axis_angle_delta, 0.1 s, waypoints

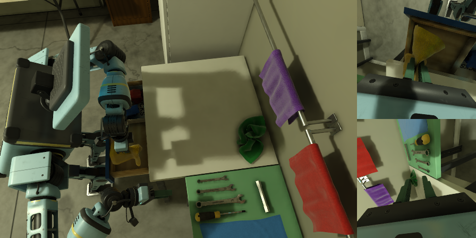R 529 -387 254, 90 0 -43, -43 0 -90, 30. L 382 -163 215, 0 -10 -99, 4 99 -10, 11. Base. Camera 558 -548 1212, 6 44 -90, 99 -16 -1

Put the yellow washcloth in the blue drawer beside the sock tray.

right position: 0.0 0.0 0.0; rotation: 0.01 1.00 -0.02 0.3
left position: -0.2 0.2 -2.8; rotation: 0.99 0.09 0.10 1.2; gripper: 0.6
base: 0.1 0.0 0.0
